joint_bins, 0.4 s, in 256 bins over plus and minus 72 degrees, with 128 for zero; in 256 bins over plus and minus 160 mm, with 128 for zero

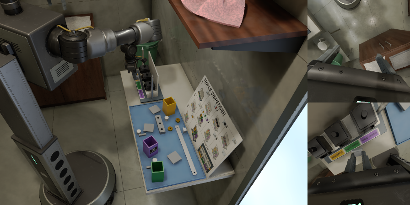R joints 81 25 -116 94 -66 -16 45, 500 -243 949, 5 -13 -99, -91 -41 0, 19. L joints 125 36 -126 98 -73 25 147, 540 330 1261, 0 0 -100, 0 100 0, 110. Torso joints 935. Camera -493 -888 1941, 62 32 -72, 47 -88 1

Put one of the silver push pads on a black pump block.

132 112 124 99 134 142 94 21 128 128 128 128 128 128 128 255 129
